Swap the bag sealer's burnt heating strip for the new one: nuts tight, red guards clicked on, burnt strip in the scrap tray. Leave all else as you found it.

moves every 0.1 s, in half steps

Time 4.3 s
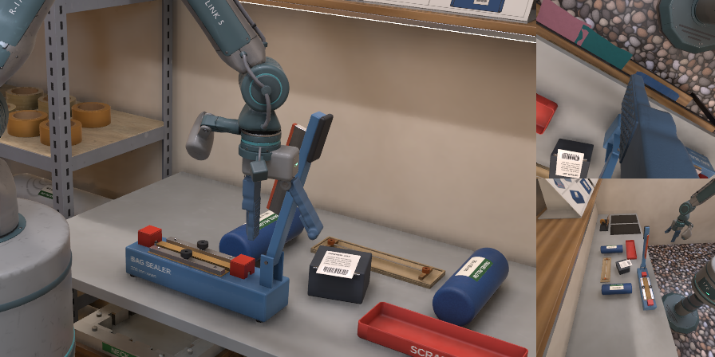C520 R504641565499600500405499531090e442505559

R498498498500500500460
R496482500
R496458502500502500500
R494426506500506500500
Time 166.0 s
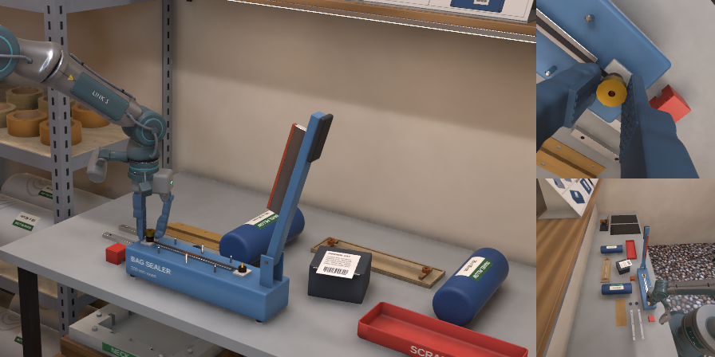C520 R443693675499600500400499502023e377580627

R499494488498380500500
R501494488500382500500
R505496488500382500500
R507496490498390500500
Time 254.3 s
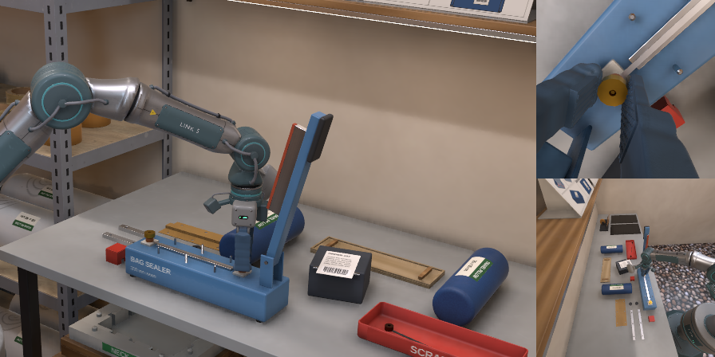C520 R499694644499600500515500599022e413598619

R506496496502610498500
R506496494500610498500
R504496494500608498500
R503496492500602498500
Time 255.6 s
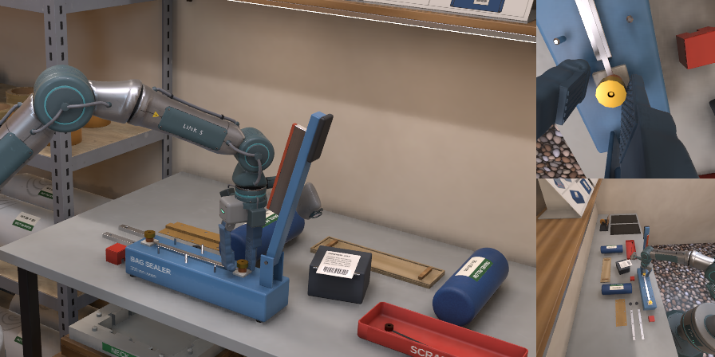C520 R501694643499600500590501543032e414599619

R497496508500430500500
R493496512500396500500
R489498511500384500500
R483496507502382500500
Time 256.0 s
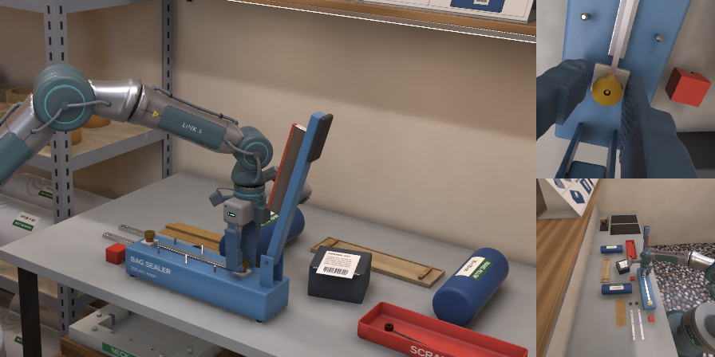C520 R500694645500600500546500589032e413599620

R482496503502382500500
R482496499500384500500
R484496497500384500500
R484498493500384500500
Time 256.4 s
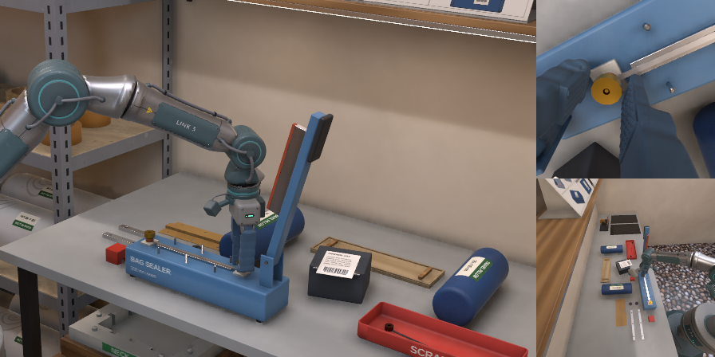C520 R497694645500600500463500593032e411596620

R485498489500384502500
R487496487500384502500
R489496487500384500500
R493496485500384500500
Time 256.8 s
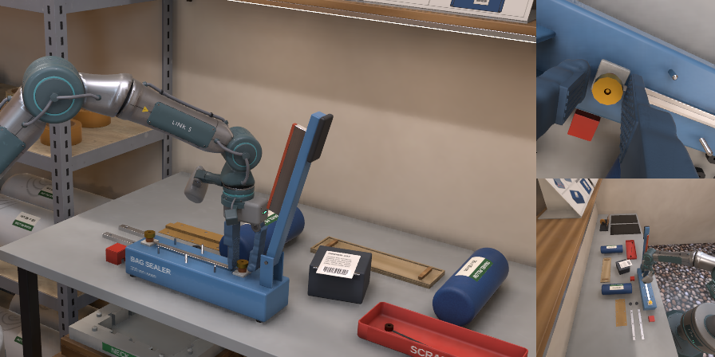C520 R495694643500600500406499534032e409595618

R495498484500384500500
R499498486500400500500
R503498490498430500500
R504496496498460500468
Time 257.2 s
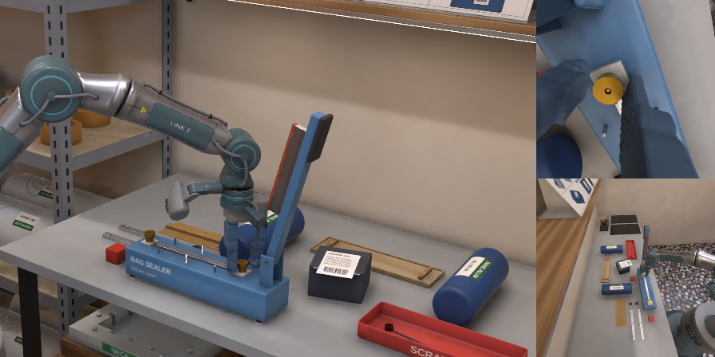C520 R495694641500600500407500464032e409594617

hold
R498498498
R496498498500500500500
hold
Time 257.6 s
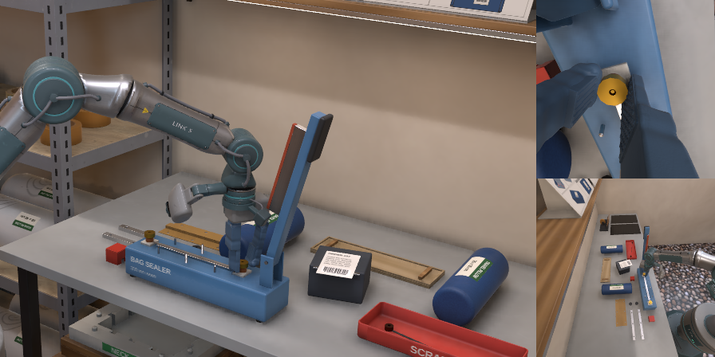C520 R495694641499600500410499457022e410595617

hold
R496498500500526500500
R496498504500568500500
R495498508500600500500
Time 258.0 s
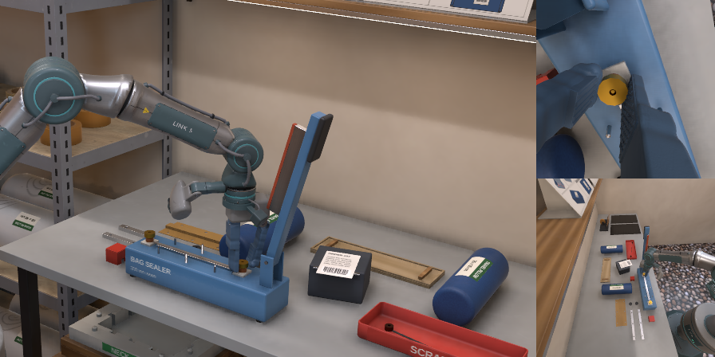C520 R495694641499600500403499478022e410595618

R497496510500610500500
R499496508500612500500
R501496508500612498500
R504496506500612498500
